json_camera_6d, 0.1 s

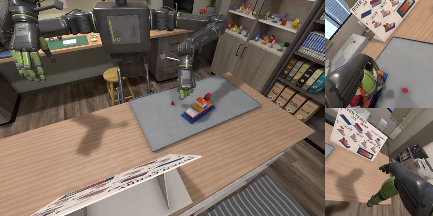R -401 -139 517, -1 70 71, 17 70 -69, 96, tips 15 -12 123, 21 106 124, 4 106 125, -13 107 122, -28 104 102. L 92 -53 731, -2 71 70, -4 -70 71, 3, tips 18 -34 106, 18 -59 108, 7 -44 63, -10 -41 57, -22 -41 52. Base. Camera 1390, 1 -70 -71
{"right": {"position": [-0.401, -0.139, 0.517], "rotation": [0.985, -0.112, 0.129, 0.170, 0.702, -0.692], "gripper": 0.096, "thumb": [0.015, -0.012, 0.123], "index": [0.021, 0.106, 0.124], "middle": [0.004, 0.106, 0.125], "ring": [-0.013, 0.107, 0.122], "little": [-0.028, 0.104, 0.102]}, "left": {"position": [0.092, -0.053, 0.731], "rotation": [-0.999, 0.013, -0.038, -0.036, -0.701, 0.712], "gripper": 0.003, "thumb": [0.018, -0.034, 0.106], "index": [0.018, -0.059, 0.108], "middle": [0.007, -0.044, 0.063], "ring": [-0.010, -0.041, 0.057], "little": [-0.022, -0.041, 0.052]}, "base": [0.000, 0.000, 0.000]}

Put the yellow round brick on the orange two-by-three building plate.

{"right": {"position": [-0.400, -0.139, 0.518], "rotation": [0.985, -0.111, 0.129, 0.170, 0.702, -0.692], "gripper": 0.096, "thumb": [0.015, -0.012, 0.123], "index": [0.021, 0.106, 0.124], "middle": [0.004, 0.106, 0.125], "ring": [-0.013, 0.107, 0.122], "little": [-0.028, 0.104, 0.102]}, "left": {"position": [0.144, -0.056, 0.727], "rotation": [-0.999, -0.036, 0.012, 0.033, -0.692, 0.721], "gripper": 0.000, "thumb": [0.018, -0.039, 0.103], "index": [0.019, -0.052, 0.104], "middle": [0.007, -0.045, 0.062], "ring": [-0.010, -0.041, 0.057], "little": [-0.022, -0.042, 0.050]}, "base": [0.000, 0.000, 0.000]}
